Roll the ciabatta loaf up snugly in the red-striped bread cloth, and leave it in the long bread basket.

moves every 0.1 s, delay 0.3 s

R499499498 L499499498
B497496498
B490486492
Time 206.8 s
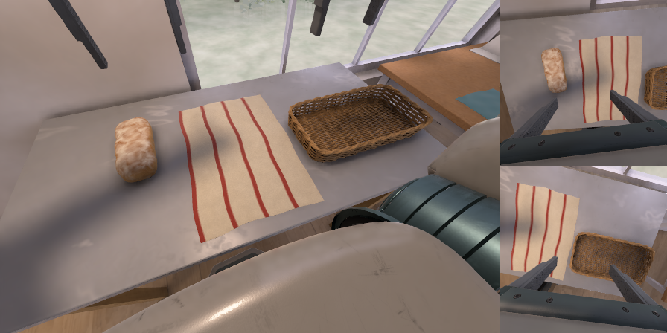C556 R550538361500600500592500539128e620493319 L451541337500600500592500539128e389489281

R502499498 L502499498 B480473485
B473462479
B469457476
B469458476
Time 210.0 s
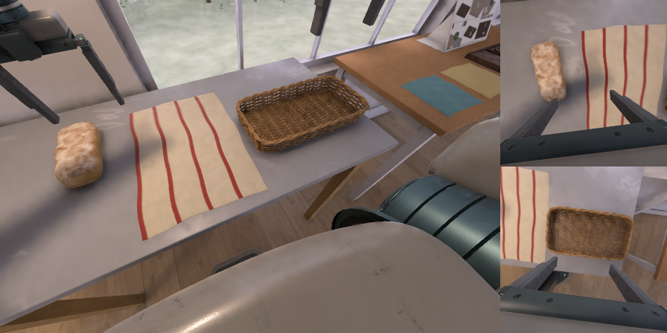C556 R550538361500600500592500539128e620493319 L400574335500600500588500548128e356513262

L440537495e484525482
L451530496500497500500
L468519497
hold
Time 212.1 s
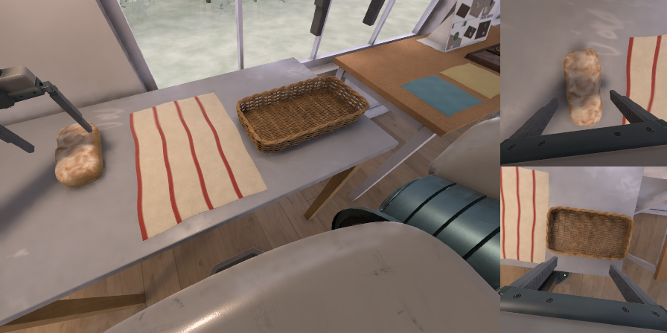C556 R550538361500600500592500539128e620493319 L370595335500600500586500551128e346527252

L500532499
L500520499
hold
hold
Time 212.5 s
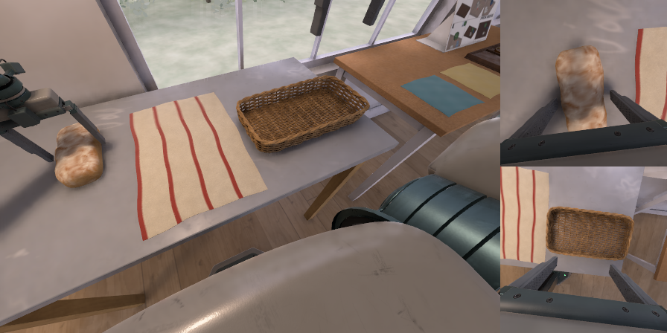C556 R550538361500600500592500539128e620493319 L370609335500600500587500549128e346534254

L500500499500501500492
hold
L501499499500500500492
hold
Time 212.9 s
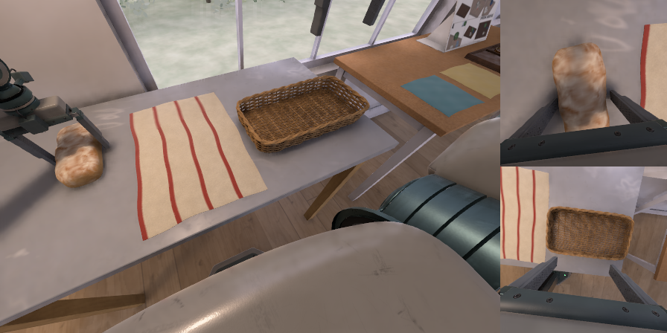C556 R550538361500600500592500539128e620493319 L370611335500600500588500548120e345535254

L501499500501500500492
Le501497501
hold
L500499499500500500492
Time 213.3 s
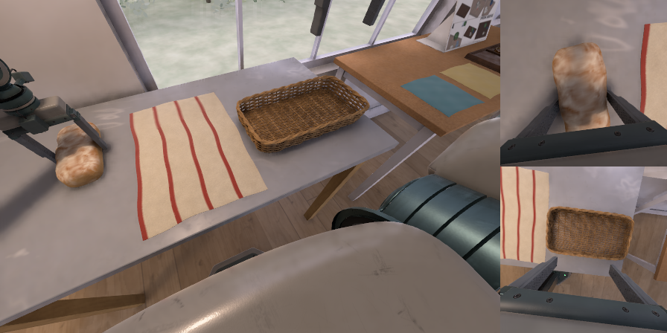C556 R550538361500600500592500539128e620493319 L370611335500600500588500548109e345535254

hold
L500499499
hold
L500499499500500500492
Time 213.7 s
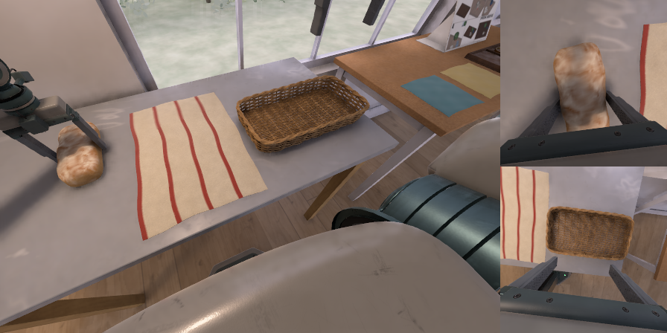C556 R550538361500600500592500539128e620493319 L370611335500600500588500548106e346534254

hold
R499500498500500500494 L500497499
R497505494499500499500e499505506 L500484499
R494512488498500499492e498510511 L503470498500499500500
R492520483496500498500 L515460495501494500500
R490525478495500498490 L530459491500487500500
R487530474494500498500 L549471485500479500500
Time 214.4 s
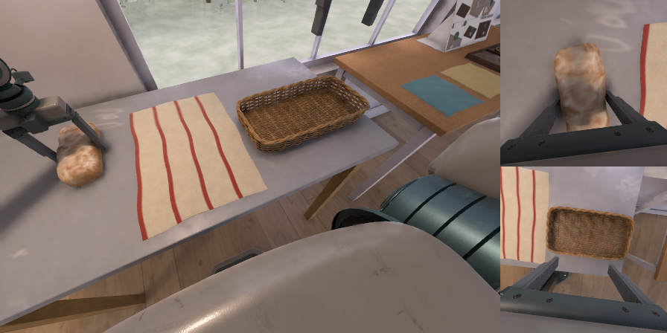C556 R549539361500600499592500539114e620495320 L370610335500600500588500548105e346532254

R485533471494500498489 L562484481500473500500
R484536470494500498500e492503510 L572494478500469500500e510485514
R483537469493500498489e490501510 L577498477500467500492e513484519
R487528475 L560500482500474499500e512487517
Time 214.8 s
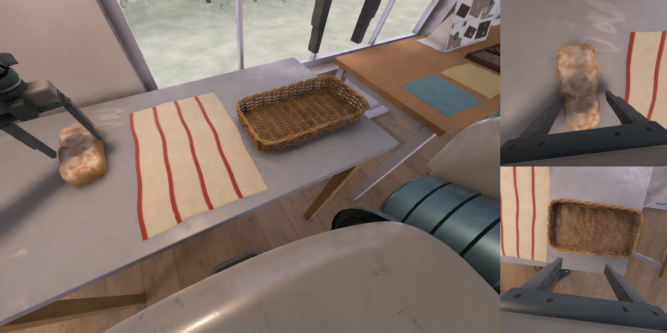C556 R546547354503600494592500539093e619497323 L379598333500600500580500560100e347527254

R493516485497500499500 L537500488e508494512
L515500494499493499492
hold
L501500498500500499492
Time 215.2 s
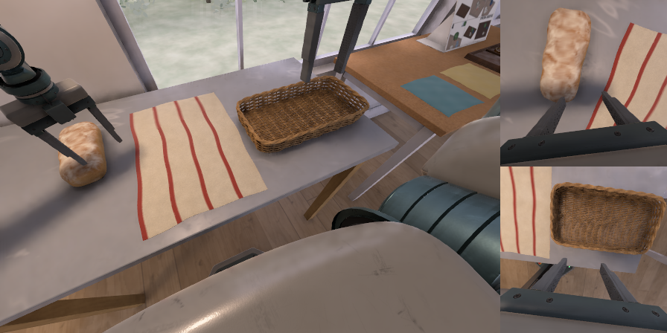C556 R541558346505599488592500539082e617497325 L400598326499600501557500582090e350522258

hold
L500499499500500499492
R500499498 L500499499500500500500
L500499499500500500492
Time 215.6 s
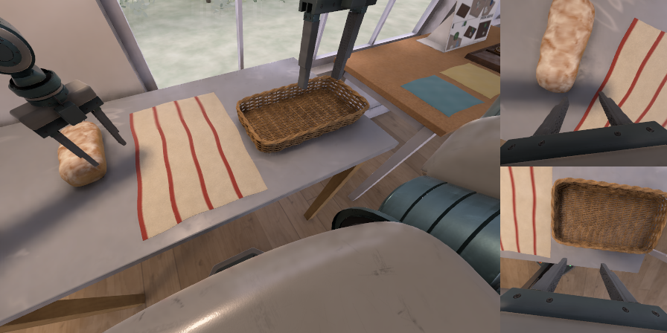C556 R541559345505599487592500539082e617497325 L403598326500600500554500584074e351522259

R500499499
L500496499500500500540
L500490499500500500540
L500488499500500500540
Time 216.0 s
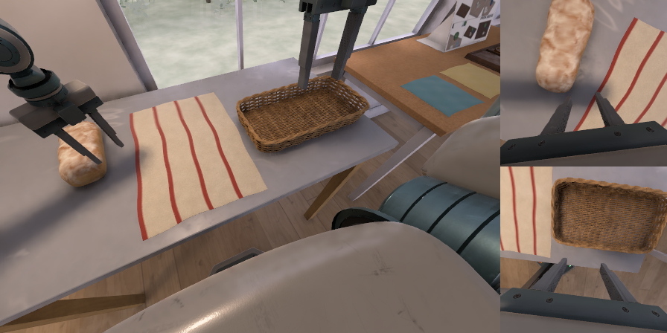C556 R540559345505599487592500539082e617497325 L403598326500600500554500584058e350522259

L500490499500500500529
hold
hold
hold
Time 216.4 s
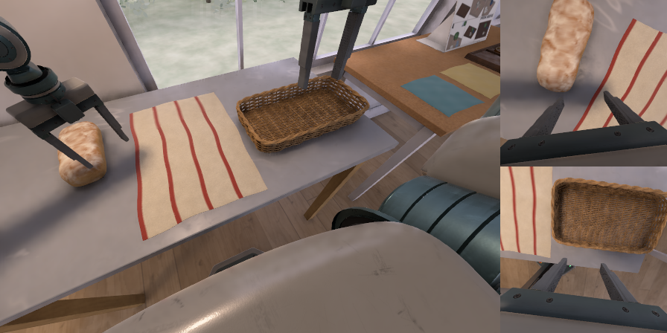C556 R541558345505599487592500539082e617498325 L403595326500600500554500584112e351521258

hold
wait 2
L487500503500506500500
L472500507500513500500
L457500512500519500500
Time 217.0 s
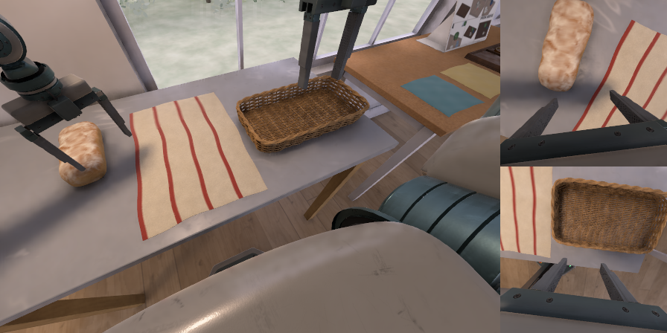C556 R541559345505599487592500539082e617498325 L403595326500600500554500584127e351521258

L450499514501523500500
L446499516501525500500
L445500516501525500500e495509494
L449506515500523501500
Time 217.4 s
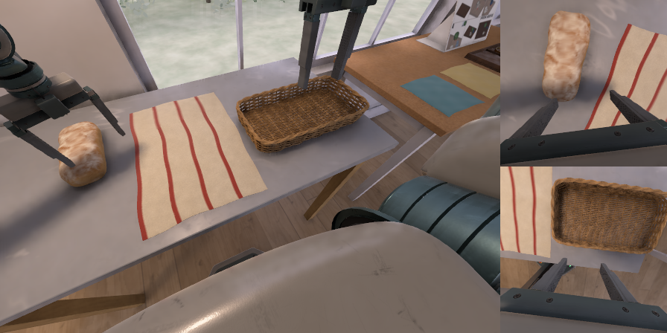C556 R541559345505599487592500539082e617498325 L392595329500600500567500574127e349524256

L456516512500520501500
L470530508500514501500
L483541504
L493541501
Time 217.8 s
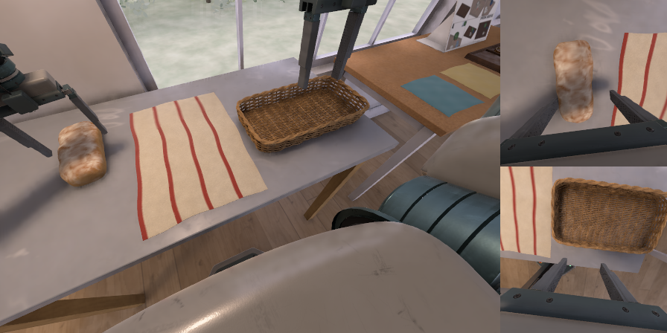C556 R541558345505599487592500539082e617497325 L376596334501600500584500554127e347527254

L499534500
L500521499
L501510499
hold
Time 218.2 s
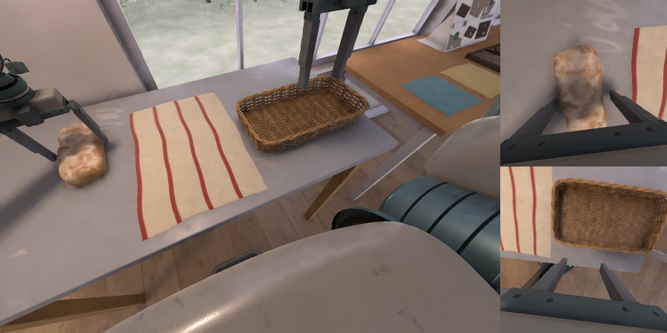C556 R541558345505599487592500539082e617497325 L372609336500600500587500549127e346533255

L500500499501500500492
hold
L500499499500500500492
L500499499500500500500
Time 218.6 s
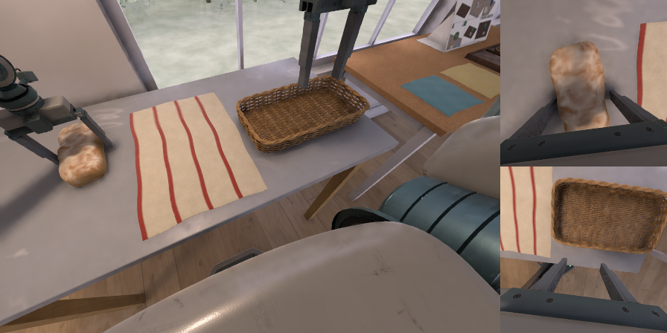C556 R541558345505599487592500539082e617497325 L372611336500600500587500549119e346535255

L501499500500500500492
hold
hold
L501499499500500500492
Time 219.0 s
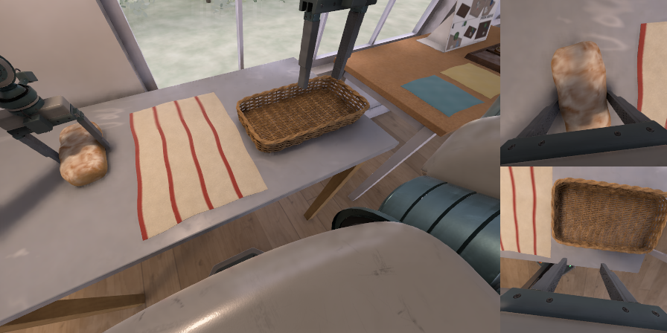C556 R541558345505599487592500539082e617497325 L372611336500600500587500549109e346535255

hold
L500499499500500500492
hold
hold
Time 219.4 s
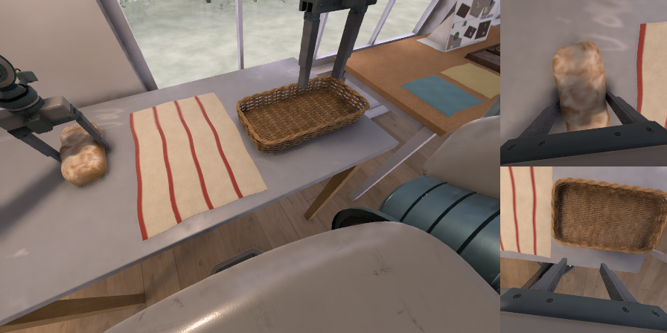C556 R541558345505599487592500539082e617497325 L372611336500600500587500549105e346535255

R499503496499500500460 L501484499
R497507493499500499460 L503470498500499500500e503484501
R495511489498500499473 L514459495501494500500
R494513487498500499500 L529459490500487500500
R493516485497500499500 L547470485500479500500
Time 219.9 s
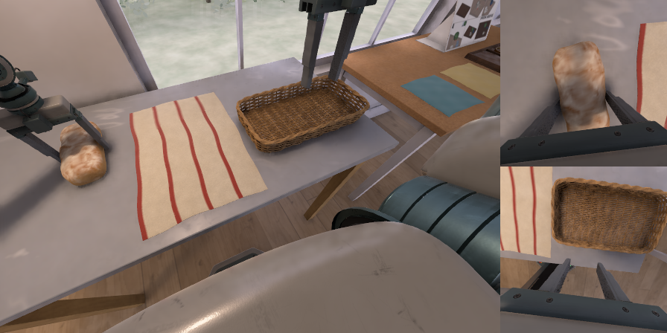C556 R540559345505599487592500539042e617498326 L372608336500600500587500549105e346533254

R492518483496500499500 L561482482500474500500
R491521481496500498500 L571493478500469500500e511485515
R490523480496500498500e489510516 L577497477500467499500e514484519
R489524479496500498500 L579499475500466499500e517483524
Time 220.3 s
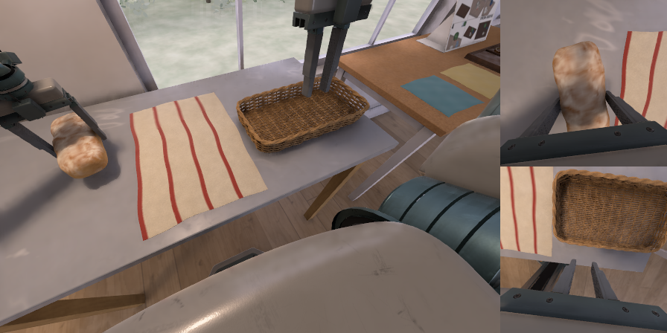C556 R538564341507598484592500539038e615498328 L384599332500600501577500564105e347527255

R489524479495500499500 L580499475499465499500e520482528
R489524479495500499500 L581499475499465499500e525483534
R489524479495500499500 L581500475499465499500e530482538
R489524479495500498500 L581499475500465499500e534480539
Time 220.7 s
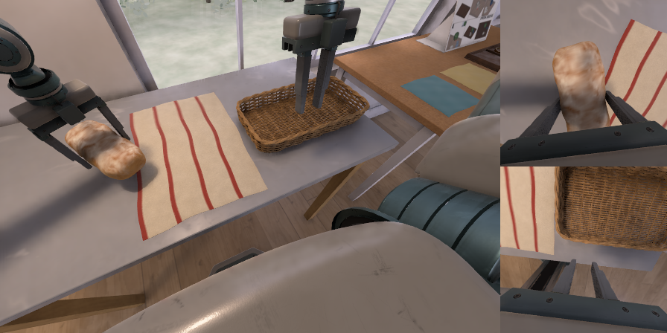C556 R534572335509597479592499539038e611500332 L408598325499600501549500587105e352521261

R489524479495500498500 L580500474500465499500e540478541
R490522480496500498500 L581500474500465499500e545477543
R490520482496501499500 L581500475500465499500e551476544
R492517484497500499500 L579502475500466499500e557478544
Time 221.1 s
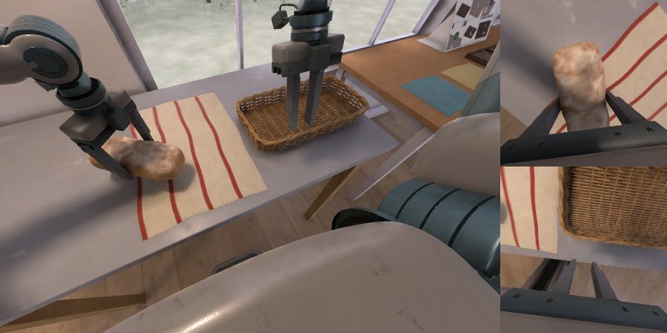C556 R531580328511596474592500539038e606501336 L433598317499600500512500599105e362514273

R493514486497500500500 L574507477500468499500e558483542
R494511488498500500500 L557520482500476499500e547496537
R495509490498500500500 L537531488500485499500e533510530
R496506493 L518535493500492499500e517519522
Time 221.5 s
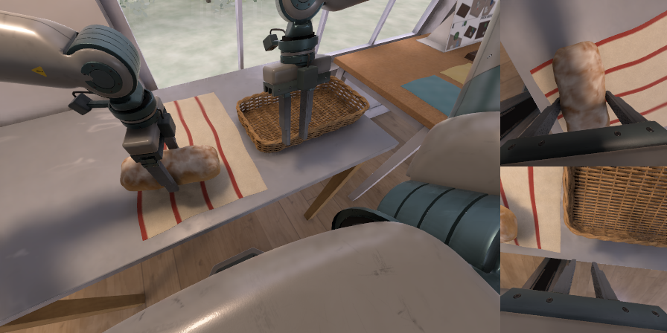C556 R528586323513595470592499539038e601501340 L457599310499600500475500597105e380507286

L507530496500497499523e507519514
L502519498
hold
hold
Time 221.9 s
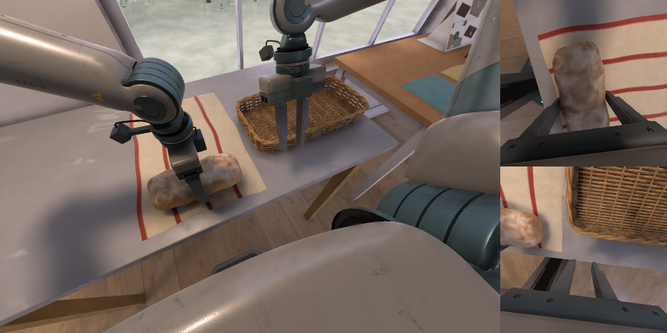C556 R527588321513594469592500539038e599502341 L466609307499600500462500592119e389510294

hold
hold
hold
hold
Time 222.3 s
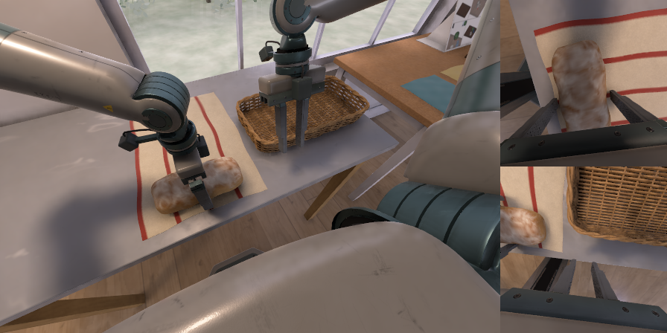C556 R527588321513594469592500539038e600502341 L466611307500600500462500592128e389511296

hold
R499499498 L499500498
hold
hold
R499498498 L499499499
L499499499
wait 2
R496501495 L493485496
R491504490 L486470493500500499495
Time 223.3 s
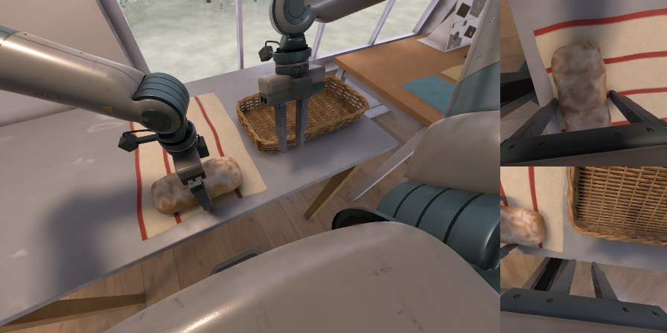C556 R526588321513594469592500539038e599502341 L466611307500600500462500592128e389512295

R485507485 L478453487500504499500
R480509481 L472447481499511497480e462477458
R476511477 L472459475498522495500
R474512475 L476476472497533492466
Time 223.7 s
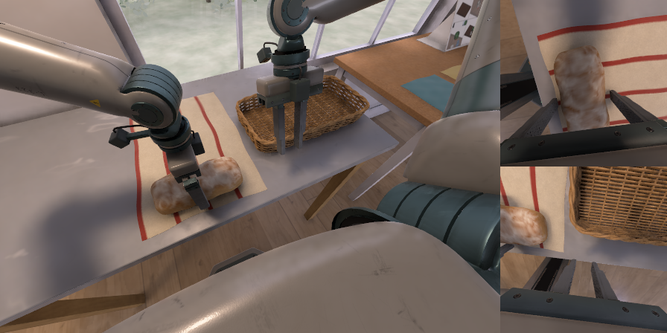C556 R524589319513594469592500539038e596501342 L463604305500600500462500593128e384508290

R472513473e458494512 L480493469496541491500
R471514473e455494511 L482501469496545490483
R472515473e454495510 L482504468495546490500
R474517474e455499510 L482505468495546490485
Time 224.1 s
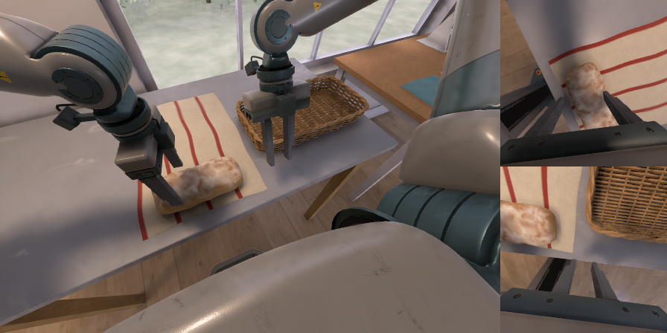C556 R517594312513594469592500539038e586500346 L455595298507600497491504600094e371508279

R480521479e461504510 L483505468495546490500
R486525484 L483505468496546489486
R492527491 L483505468496547489500
R496527495 L482507468496546489488e482532485
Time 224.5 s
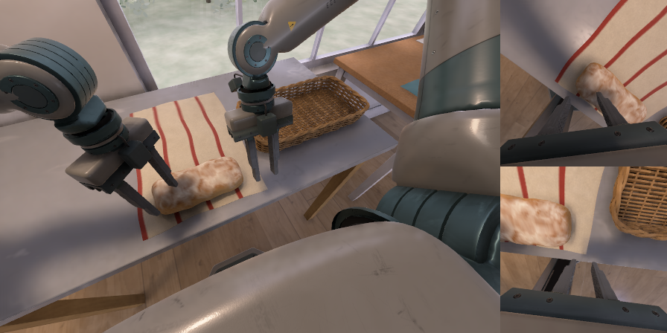C556 R508599304514594469592500539038e572498349 L449596288514598486541507591064e360519272

R499523498 L482515470496544490500e486531489
R500519499 L484524473496539492500
R501514499 L489533480497528494500
R501511499 L494537488
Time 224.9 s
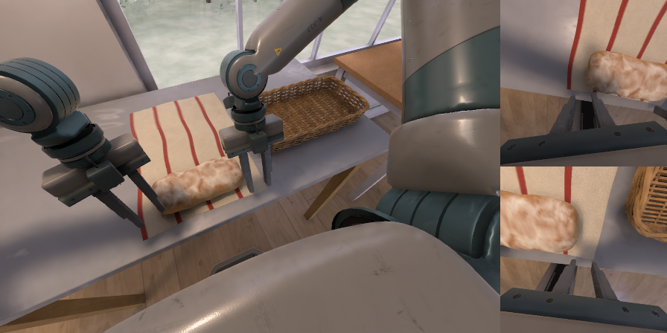C556 R506607302513594468592500539038e565502353 L444599278516596475580503560038e354529267

R501510499 L498533495
R500509499500500500497 L500526498500502500497
R498506498500500500497 L504515500500500501497
R495504497500500500490e490501501 L506508501500500501489
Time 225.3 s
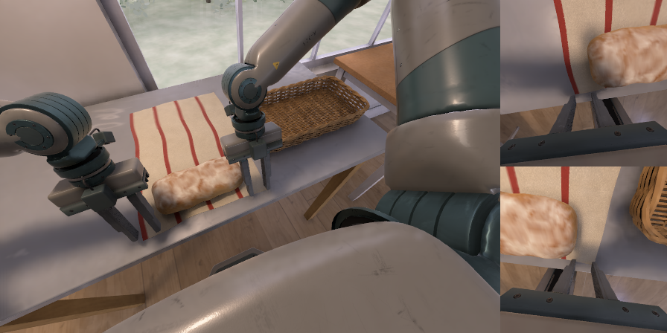C556 R506612302513594469592500539038e564505354 L441609274514594469592499539038e352540267

R493504496500500500490 L508504503
R493504497500500500490 L508504503500500500490
R493504497500500500490 L508504503500500500490
R493504497500501500491 L508504503500500500493
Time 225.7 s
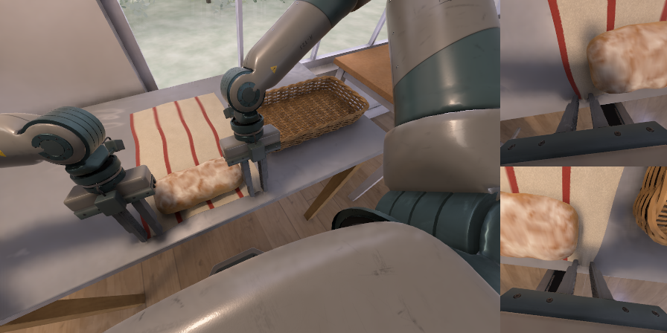C556 R505612302513594469592500539025e561505355 L442612274513594468592500538024e353542270

R495504497500501500493 L506504502500499500493
R497504498500500500495 L504504501e502500503
R499504498500500500495
hold
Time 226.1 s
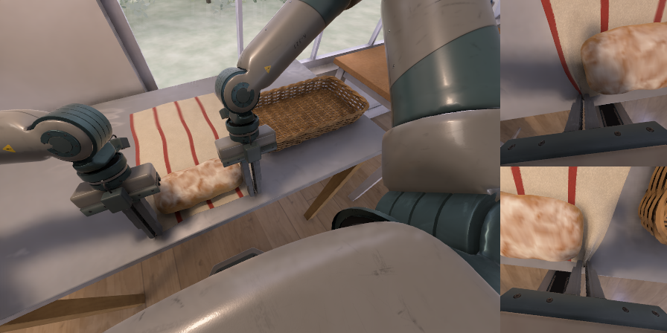C556 R503612302513594469592500538010e559505355 L444612276513594468592501538005e355542272

hold
hold
hold
hold
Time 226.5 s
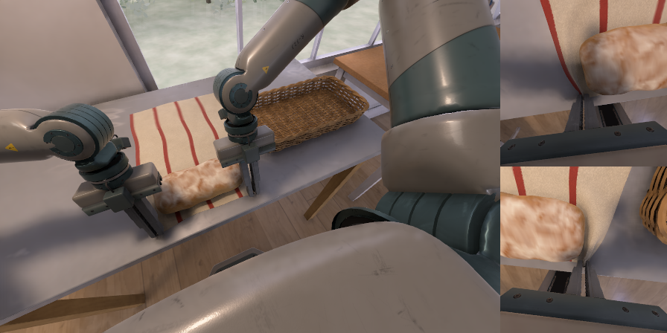C556 R503612301514594469592499538008e558505355 L444612276513594468592501539005e355541272

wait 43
R499493501 L500493504
R497481504 L498482509
R496469507e513484492 L496470511501500499495
R497462509501500501500 L496462510501500500500
R496461510502500501500 L496459509502500500500
R495462512503500501500 L495460511502500501500e502473495
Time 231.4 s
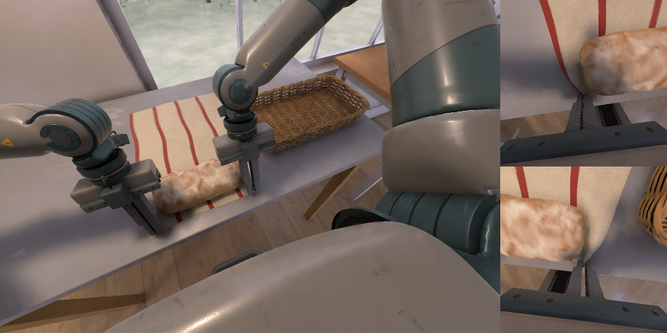C556 R502608302513594468592500538008e560503353 L443608277513594468592500539002e355538271

R494463516503500501500 L494461515503500501500e502473494
R492465519503500501500 L492463518503500502500
R491467522503500501500 L491466522504500502500
R489470525504500502500e506489492 L490469525504500502500
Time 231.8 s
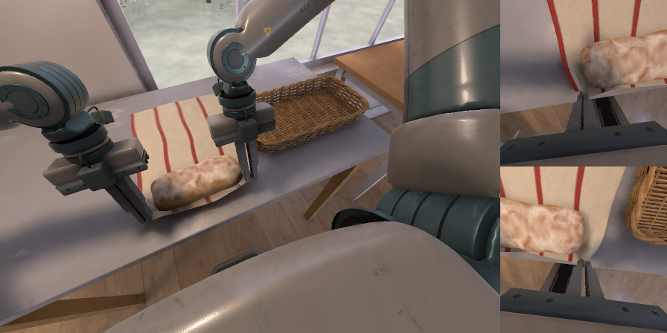C556 R500596306512595471592500538008e565496349 L442596281513595470592500539002e355530269

R488474529504500502500e503490493 L488473528504500502500
R486479531504500502500 L486477531504500502500
R486483534504500501500 L485482534504500502500
R485487536505500501500 L485486536504500502500
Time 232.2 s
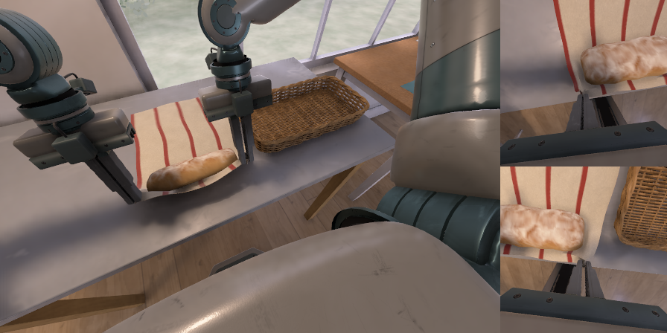C556 R497586314510596474592500538008e568492347 L439586289511596474592499539002e356524268

R484491537505500502500e493502502 L484490538505500502500e505496505
R484494538505500502500e492502502 L484492539505500502500
R483495539505500502500e490503503 L483495541506500503500
R482496543506500502500e489504504 L481497543506500503500
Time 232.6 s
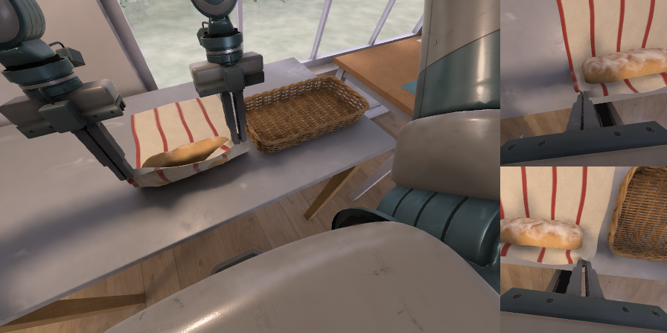C556 R492582325509597478592500538008e568492346 L434581300510597478592500539002e357522269

R480497548508500503500e488504504 L479499548508500504500
R478498552509500504500e487504504 L477501552509500504500
R477501554511500504500e486506505 L476504555511500505500
R477505555511500505500e485508506 L476507556511500505500
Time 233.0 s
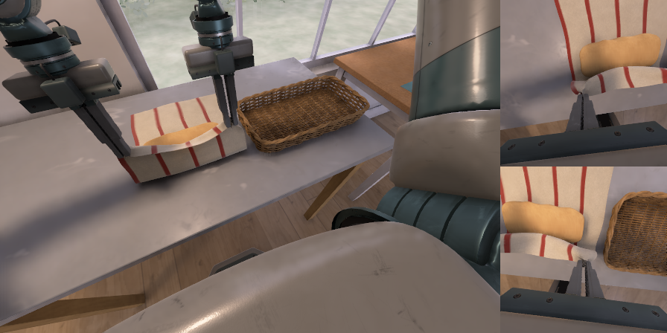C556 R487580339507598484592500538008e564493347 L428579314507598484592500539002e358522271

R477510554511500505500e484511508 L476512556511500505500
R478515553511500505500e483513509 L477517555511500505500
R479521549511500504500e483515510 L478523551511500505500
R481526545511500504500e484517510 L480527546511500505500
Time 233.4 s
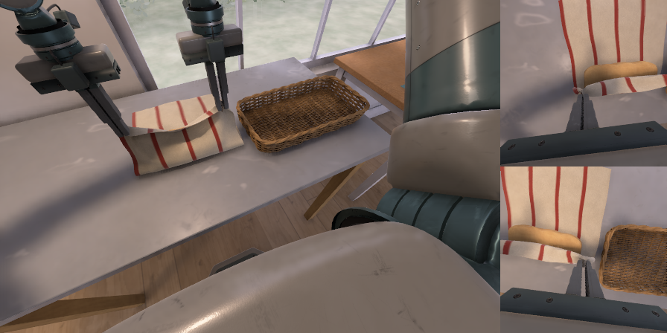C556 R480581356502600494592500538008e560495349 L421581332503600494592500539002e361523274

R484532538510500504500e486518510 L483531539511500505500
R486535532510499505500e488518509 L486535533510500504500
R489535525509499504500 L489535528509500504500
R491532520508500504520 L491532523508500503526
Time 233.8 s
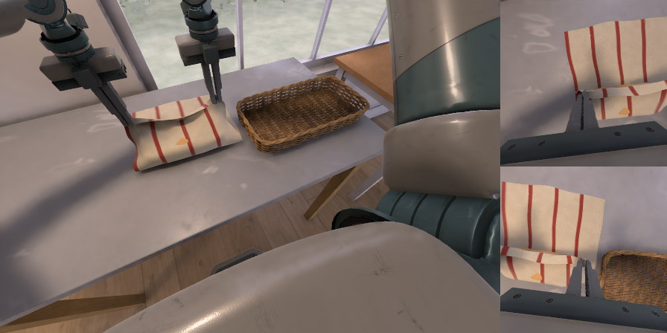C556 R473589371498600505593500538009e555499352 L414589347498600505592500539002e362527278

R495522513 L494522515
hold
R500504502502500501500 L499504502502500501500
hold
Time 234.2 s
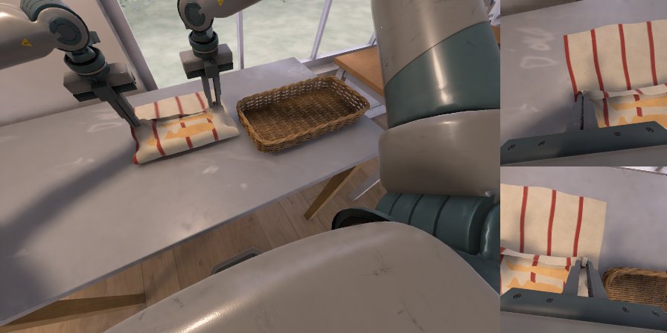C556 R470600378495599513592500538028e553504354 L411600355495599513592500539002e362533279

hold
hold
hold
R500499499
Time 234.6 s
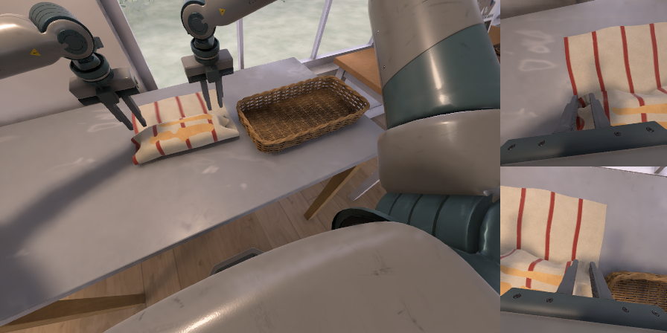C556 R470601379494599515592500538029e553504354 L411601356494599515592500539028e362534279

hold
L502498500
hold
hold
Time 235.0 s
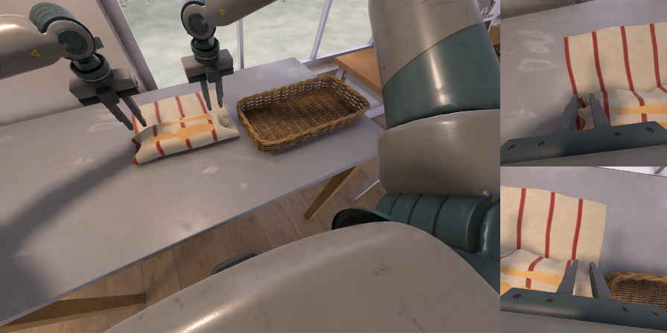C556 R470601379494599515592500538029e553504354 L411601356494599515592500539028e362534279

L501499499
hold
hold
hold
hold
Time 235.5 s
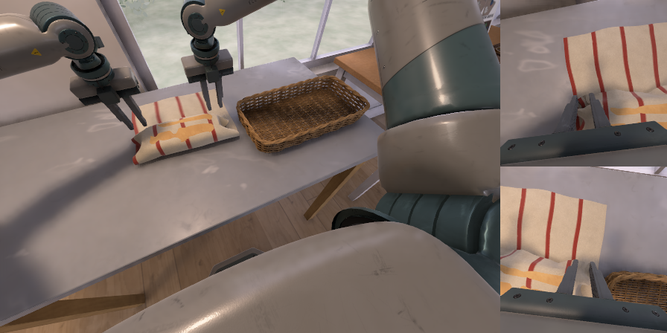C556 R470601379494599515592500538029e553504354 L411601356494599515592500539028e362534279

hold
R496495511500500500505 L495495511500500500505
R490491525500500500507 L490491524500500500507
R485493545502500501500 L481493542502500501500
R482499560503500501500e475522508 L475499556504500501500
R481505570505500502500e471527509 L470505564505500502500
R480508574506500503500e467530509 L468509568506500503503
